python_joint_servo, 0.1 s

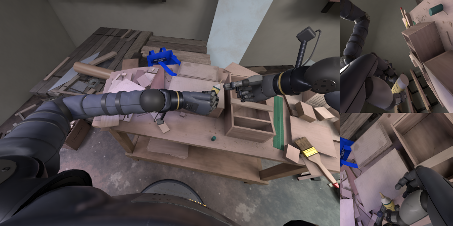R joints 61 62 -52 126 -100 67 -51, 483 -120 995, 7 91 -41, 61 -36 -71, 30, tips 15 16 124, 15 77 125, 6 44 74, -10 40 66, -22 39 60. L joints 55 38 -74 127 31 -24 -49, 462 -73 959, 84 -51 -21, 52 85 0, 13, tips 16 -26 125, 15 -63 126, 6 -45 63, -10 -43 56, -22 -42 51. Torso joints 617. Camera 120 14 1317, 56 11 -82, 19 -98 0
right.servo_j([1.072, 1.074, -0.907, 2.202, -1.753, 1.165, -0.897])
right.gripper.move(0.030)
right.move_thumb(0.015, 0.016, 0.124)
right.move_index(0.015, 0.077, 0.125)
right.move_middle(0.006, 0.044, 0.074)
right.move_ring(-0.010, 0.040, 0.066)
right.move_little(-0.022, 0.039, 0.060)
left.servo_j([0.965, 0.668, -1.285, 2.211, 0.545, -0.420, -0.858])
left.gripper.move(0.013)
left.move_thumb(0.016, -0.026, 0.125)
left.move_index(0.015, -0.063, 0.126)
left.move_middle(0.006, -0.045, 0.063)
left.move_ring(-0.010, -0.043, 0.056)
left.move_little(-0.022, -0.042, 0.051)
torso.move(0.617)

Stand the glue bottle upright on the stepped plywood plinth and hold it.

right.servo_j([1.072, 1.072, -0.907, 2.201, -1.755, 1.166, -0.896])
right.move_ring(-0.010, 0.041, 0.066)
right.move_little(-0.021, 0.039, 0.060)
left.servo_j([0.965, 0.668, -1.284, 2.211, 0.544, -0.421, -0.857])
left.gripper.move(0.000)
left.move_thumb(0.016, -0.038, 0.122)
left.move_index(0.017, -0.051, 0.122)
left.move_ring(-0.010, -0.042, 0.056)
left.move_little(-0.021, -0.041, 0.052)
